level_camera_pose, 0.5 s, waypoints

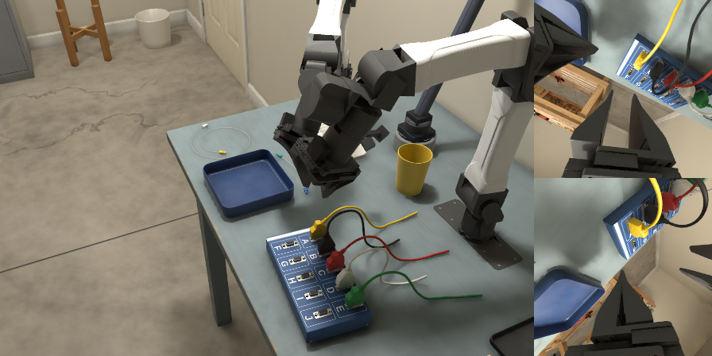R 67 655 784, -37 71 -60, 18 -58 -79, 0. L 88 602 706, -46 89 1, 48 26 -83, 30. Camera 767, -1 63 77, 100 2 0
R517664446463571440518442421000 L522651427454589501548526417030

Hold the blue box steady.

L517652429458590493535509407030
